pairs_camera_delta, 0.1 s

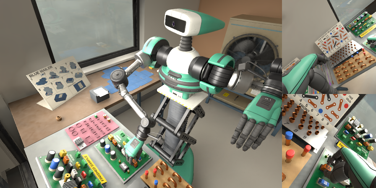R -34 345 810, -2 82 57, -72 38 -58, 3, tips 15 34 124, 16 59 125, 7 44 69, -10 41 61, -22 40 56. L 327 121 509, -1 82 58, 73 -39 56, 96, tips 15 12 123, 21 -106 124, 4 -106 125, -13 -107 122, -28 -104 102. Base. Camera 783, 0 -82 -57

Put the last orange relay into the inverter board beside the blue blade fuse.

R: position x=+0 y=+1 z=+1 grip=+1 thumb thumb_x=+0 thumb_y=-1 thumb_z=+0 index index_x=+0 index_y=+1 index_z=+0 middle middle_x=+0 middle_y=+0 middle_z=+0 ring ring_x=+0 ring_y=+0 ring_z=+1 little little_x=+0 little_y=+0 little_z=+0 | L: position x=+0 y=+0 z=+0 | base forward=+0 left=+0 turn_left=+0.0
